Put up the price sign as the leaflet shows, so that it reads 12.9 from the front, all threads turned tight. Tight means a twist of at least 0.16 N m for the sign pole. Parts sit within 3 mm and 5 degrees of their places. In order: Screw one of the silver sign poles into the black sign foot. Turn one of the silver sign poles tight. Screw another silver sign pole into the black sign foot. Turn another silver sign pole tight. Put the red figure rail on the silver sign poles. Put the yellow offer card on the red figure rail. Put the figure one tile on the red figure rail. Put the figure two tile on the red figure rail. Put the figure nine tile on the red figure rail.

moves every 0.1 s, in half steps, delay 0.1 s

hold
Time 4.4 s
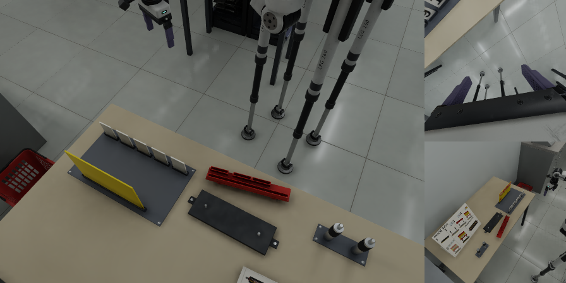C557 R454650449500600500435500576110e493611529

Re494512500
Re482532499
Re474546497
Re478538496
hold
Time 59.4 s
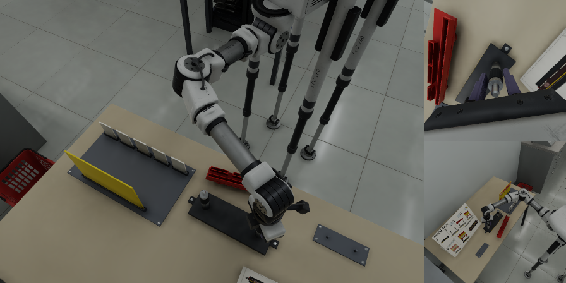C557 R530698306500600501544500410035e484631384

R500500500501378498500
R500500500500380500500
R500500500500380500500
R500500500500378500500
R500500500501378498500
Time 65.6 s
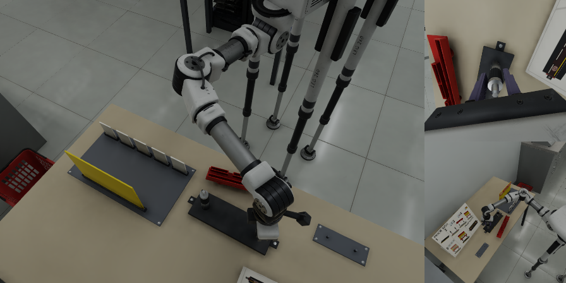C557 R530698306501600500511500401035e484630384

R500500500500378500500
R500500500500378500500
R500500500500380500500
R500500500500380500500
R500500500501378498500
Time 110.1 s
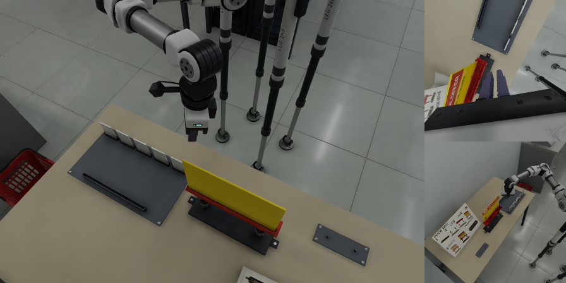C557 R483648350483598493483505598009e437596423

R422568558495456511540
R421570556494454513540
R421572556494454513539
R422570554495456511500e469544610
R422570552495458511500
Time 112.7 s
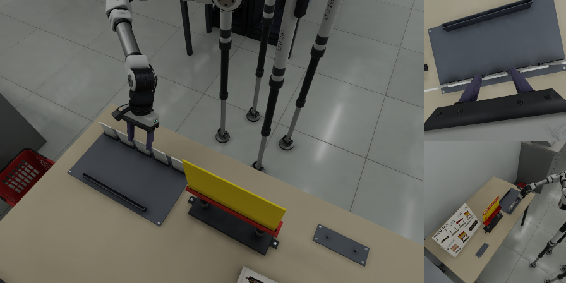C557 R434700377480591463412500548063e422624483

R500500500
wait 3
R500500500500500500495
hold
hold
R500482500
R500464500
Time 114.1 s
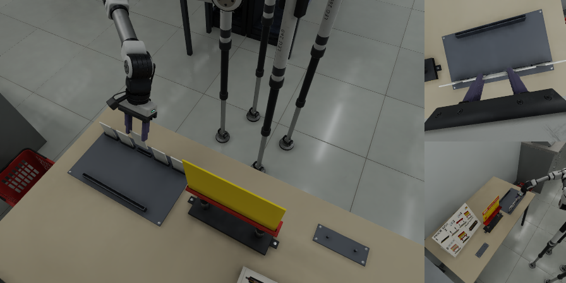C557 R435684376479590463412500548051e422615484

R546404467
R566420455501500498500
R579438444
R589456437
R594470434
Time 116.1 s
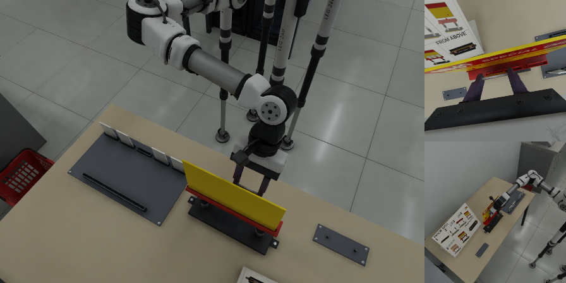C557 R519658316480591463412501548051e461599397

hold
hold
R500500500
hold
hold
hold
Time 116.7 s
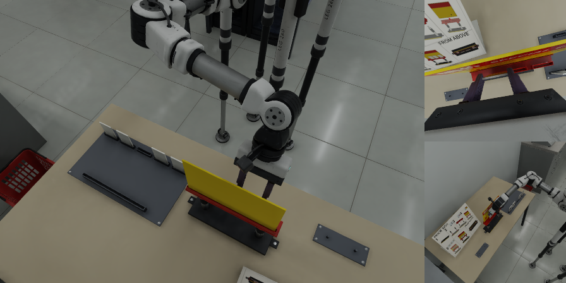C557 R520659314481591462412501548051e463600396

R501506502500500500509
R503514505501500502500
R501516504
R501516502
R500516500500500500509
R500514500
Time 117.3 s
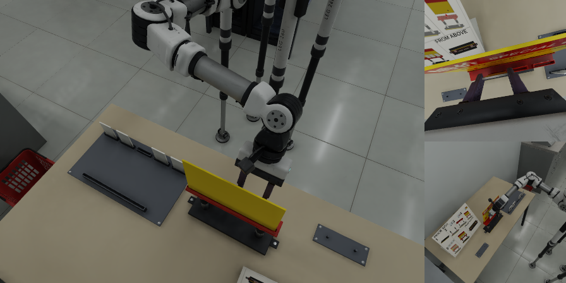C557 R520662315480591463412500548052e463601395

R500512500500500500509
R500512500
R500508500
hold
hold
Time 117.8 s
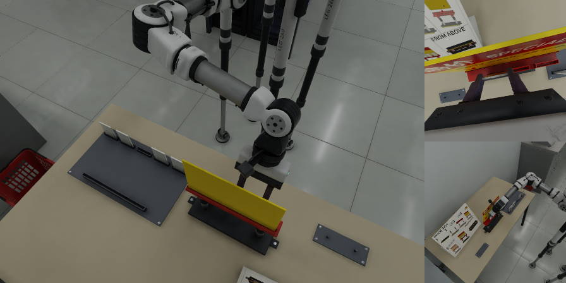C557 R520665315480591463412500548052e463602395

R500500500500500500510
hold
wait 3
R500500500500500500497
R500500500500500500496
hold
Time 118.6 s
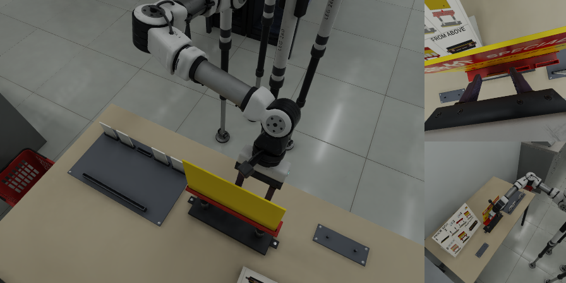C557 R520665315480591463412500548062e463602395

hold
R500500500500500500497
hold
R500500500500500500497
hold
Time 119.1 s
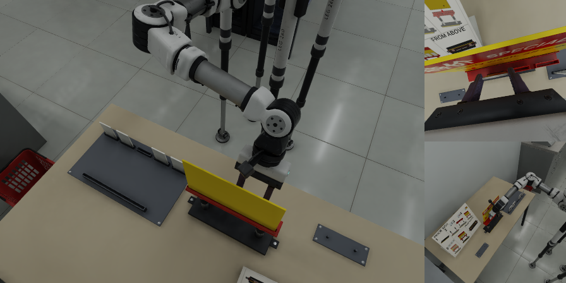C557 R520665315480591463412500548052e463602395

hold
R500500500500500500505
hold
hold
hold
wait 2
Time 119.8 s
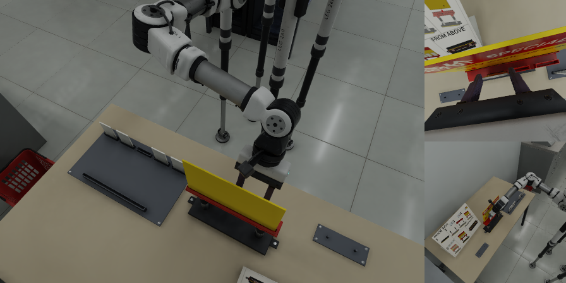C557 R520665315480591463412500548057e463602395

hold
hold
R500498500
R500486500
R498474499
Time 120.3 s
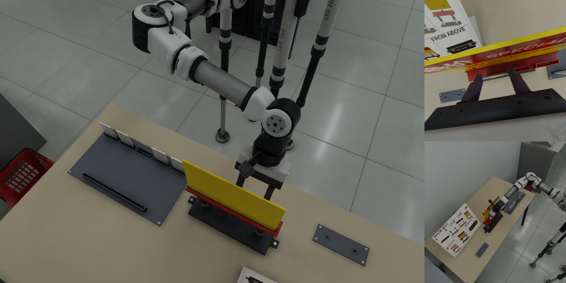C557 R520665315480591463412500548057e463602395

R498468501
R492470506
R474476520
R453482535
R433494548
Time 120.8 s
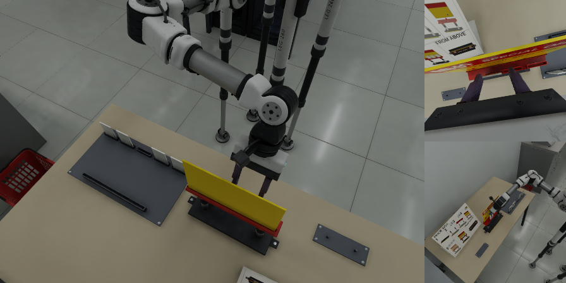C557 R517658318479590463412500548057e461598397

R418504559
R410514567501500498500e419506578
R405518570501500498507e419510588
R402524571e425510594
R402526571e434508598
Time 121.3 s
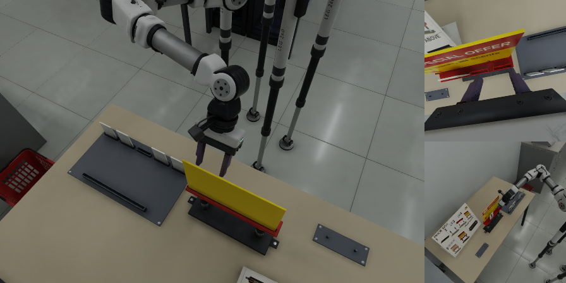C557 R493660335480590462412501548057e441598416

R402528573502500501500e442510602
R402528573e446514610
R402530571
R404532572
R404532572
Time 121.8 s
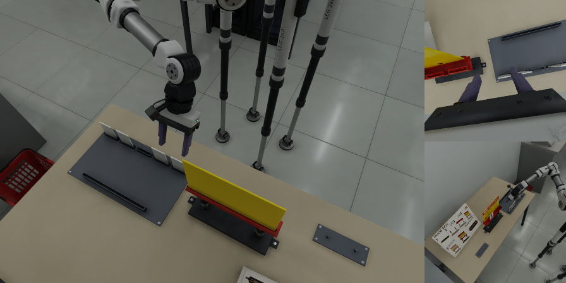C557 R467668354480591463412500547064e426601445

R402532571
R402532571501500498500
R403532569
R405534570e505520607
R405534570e510520602
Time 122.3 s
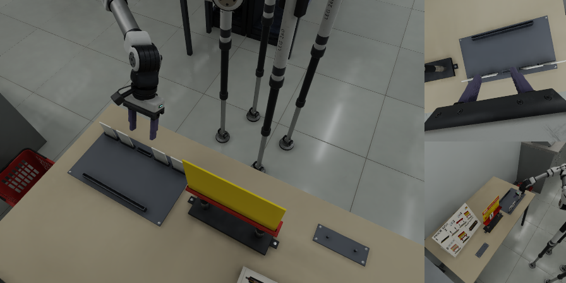C557 R441676373481591463412501547064e422605476

R403534569e515520593
R403534569e518518579
R408538565e519518569
R414536558e518520558
R427532549
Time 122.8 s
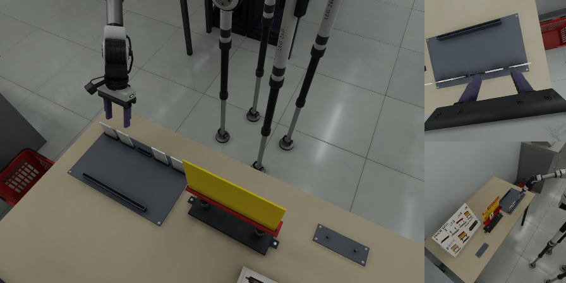C557 R416686391481591463412501547064e426610499

R442528538
R458526524
R474520514
R486512505
hold
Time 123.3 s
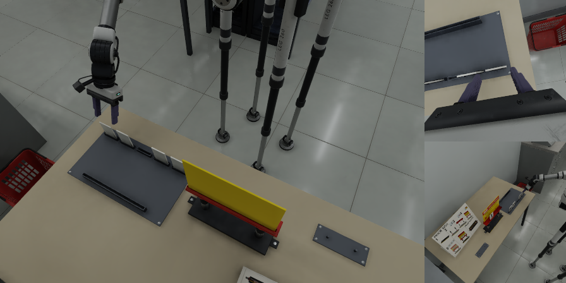C557 R404692398481591463412501547064e429614507

R500500500
hold
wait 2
R498508493
R495518488
R493526486
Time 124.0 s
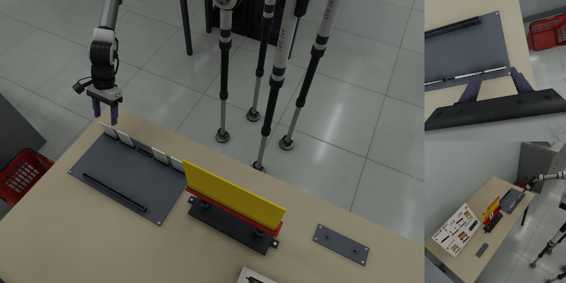C557 R403694397481591463412501548064e428615506

R493528488
R494524490499502502500
R496516493
R499508496500500500500
hold
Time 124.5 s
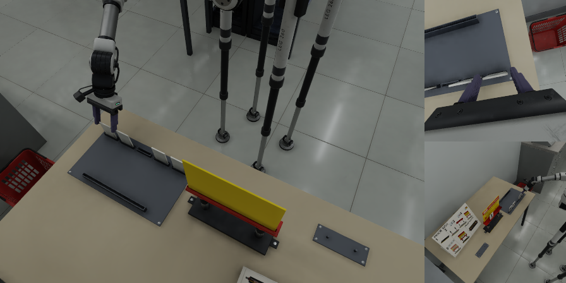C557 R402700395480591463412500548064e427619502

hold
R500500500500500500484
hold
hold
hold
hold
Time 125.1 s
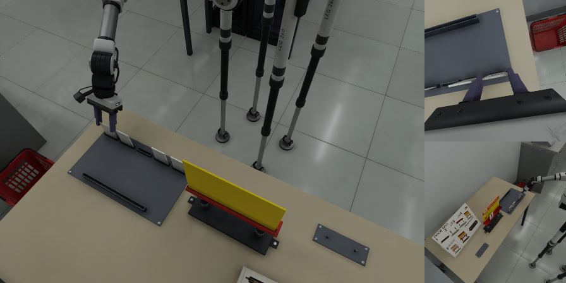C557 R402700395480591463412500548051e427619502

hold
R500480500500500500495
R500460500
R501440498
R505428497
R513410491
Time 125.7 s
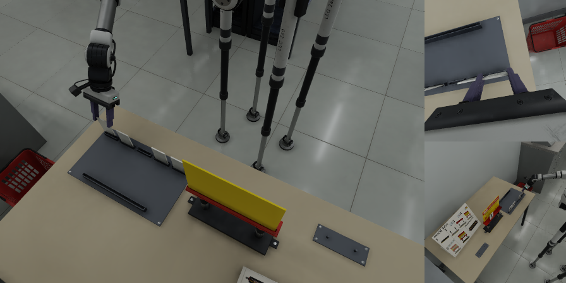C557 R402690394480591463412500548051e427615503

R523396483e507448498
R542396474
R559404464
R577424450
R590444441
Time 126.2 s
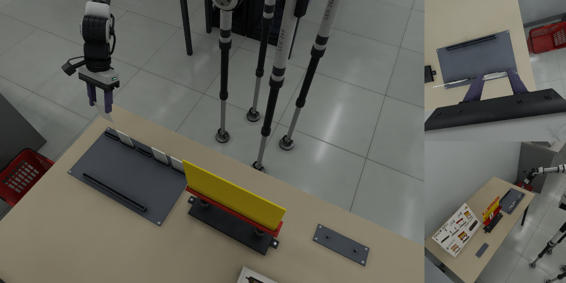C557 R413664388480591463412500548051e429600501

R596460437
R601470434
R604480435e484500413
R604486435500500500500e484514405
R605492433e492502397
